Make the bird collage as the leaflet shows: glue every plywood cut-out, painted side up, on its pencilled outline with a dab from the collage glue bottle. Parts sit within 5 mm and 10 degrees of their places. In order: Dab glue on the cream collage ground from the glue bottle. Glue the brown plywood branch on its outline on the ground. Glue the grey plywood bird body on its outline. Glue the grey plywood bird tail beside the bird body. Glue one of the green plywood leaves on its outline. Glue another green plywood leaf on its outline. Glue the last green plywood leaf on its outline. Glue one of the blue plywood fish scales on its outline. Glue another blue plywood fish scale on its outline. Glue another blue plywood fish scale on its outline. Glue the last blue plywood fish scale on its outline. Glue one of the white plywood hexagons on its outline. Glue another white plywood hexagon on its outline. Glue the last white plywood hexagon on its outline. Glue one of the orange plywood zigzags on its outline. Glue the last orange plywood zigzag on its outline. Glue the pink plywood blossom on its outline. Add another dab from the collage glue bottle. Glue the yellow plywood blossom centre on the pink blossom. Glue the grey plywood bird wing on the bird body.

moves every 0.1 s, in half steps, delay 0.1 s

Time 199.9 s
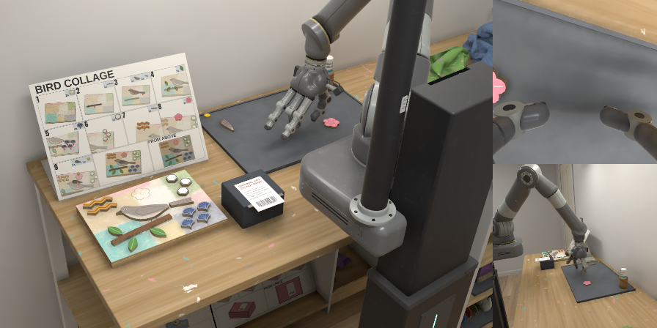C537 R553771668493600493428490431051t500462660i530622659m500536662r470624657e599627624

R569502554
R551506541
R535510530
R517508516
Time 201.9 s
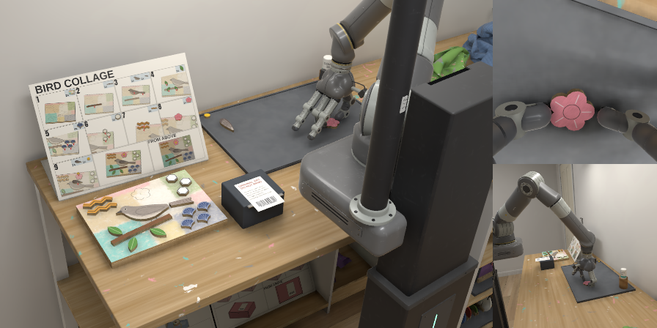C537 R571782682493600493428491432044t500465659i530624658m500533661r470625657e608639630

Rm500494499
hold
Rt500507500m500495500
Rt500503499i500499501m500499499
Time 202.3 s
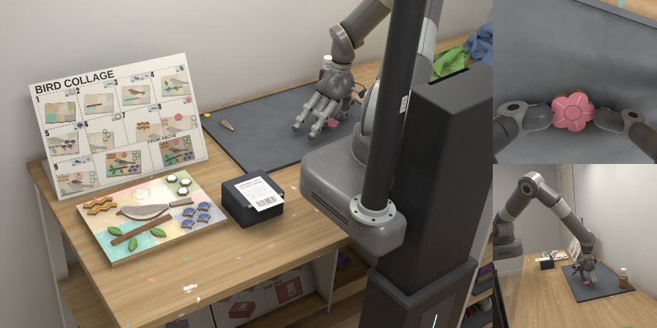C537 R571783682493600494428491432039t500466658i530625657m500529660r470625657e608639630

Rt500505498i500494505m500496498r500494505
Ri500493506r500493506
Ri500492506r500493506
R499498498i500492506r500492506
R499488498i500492506r500492506
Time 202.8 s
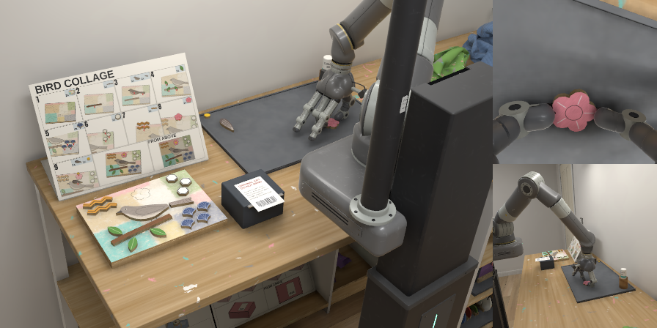C537 R571783682493600494428491432039t500468658i530618662m500530660r470619662e608639630

R500474500500498500500i500492505r500492506
R493462497500496500500i500492505r500492505
R485456491500494500500i500492505r500493505
R464462475500492500500i500493504
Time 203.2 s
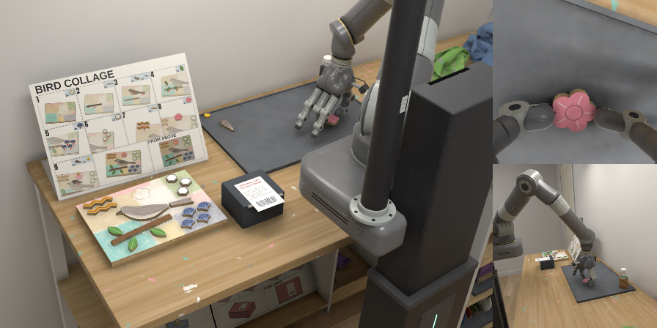C537 R570778682493600494429491430039t500468658i530608669m500530660r470610669e608636628

R445472461500490500500i500494504r500495503
R427486451500488500500r500499500e471480492
R413496443498488501500
R406500436498486501500r500499500
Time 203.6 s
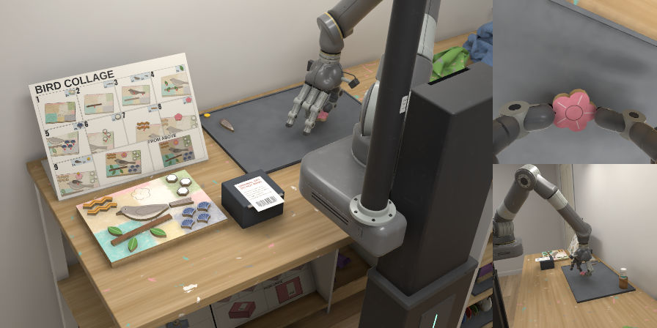C537 R559771674494600494434491425039t500468658i530602673m500530660r470603673e603629625

R399500431500484500500i500499500r500497501
R395500429500484500500
R396500430500484500500r500497501
R398500429498484501500
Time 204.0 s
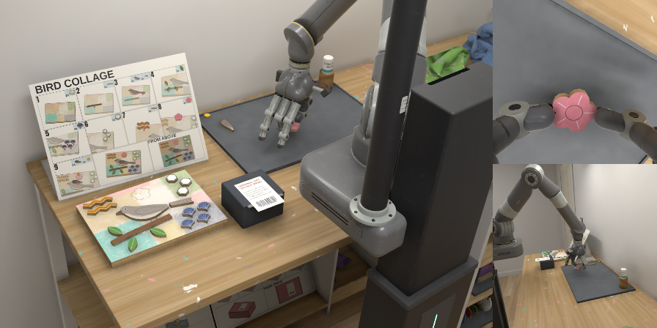C537 R537771659495600493443491418039t500468658i530600674m500530660r470601673e590626625

R397500428498484501500
R395498429500484500500
R395498429500484500500
R395500429498484501500
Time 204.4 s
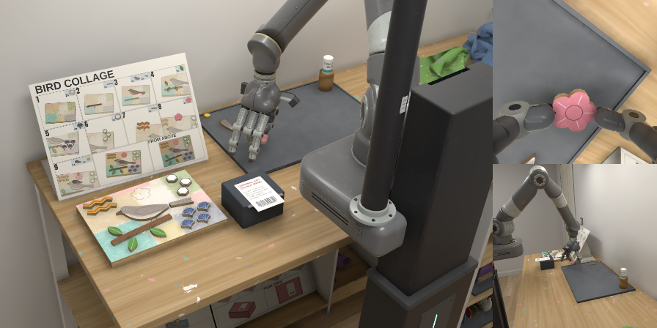C537 R513771643496600492454491412039t500468658i530600674m500530660r470600674e573625624

R395500429498484501500
R396500430501484502500
R398500429501484502500e426518491
R397500428500484500500e426524491
